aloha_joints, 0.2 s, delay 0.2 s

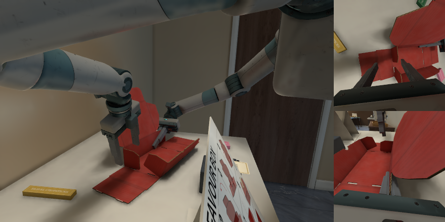R joints 48 34 -72 59 133 -65 79, 611 -128 19, -12 88 -47, 99 10 -6, 3. L joints 71 45 -99 120 57 -56 91, 524 118 103, 21 -34 -92, 10 -92 37, 85. Torso joints 816. Base. Camera 55 575 393, 55 -80 -23, -82 -57 2
[1.244, 0.788, -1.727, 2.101, 1.002, -0.979, 1.581, 0.66, 0.838, 0.595, -1.264, 1.022, 2.317, -1.131, 1.383, 0.02, 0.816, 0.000, 0.000, 0.000]

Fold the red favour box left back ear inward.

[1.329, 0.728, -1.835, 1.996, 1.213, -1.195, 1.445, 0.66, 0.824, 0.581, -1.261, 0.992, 2.318, -1.136, 1.354, 0.00, 0.814, 0.000, 0.000, 0.000]
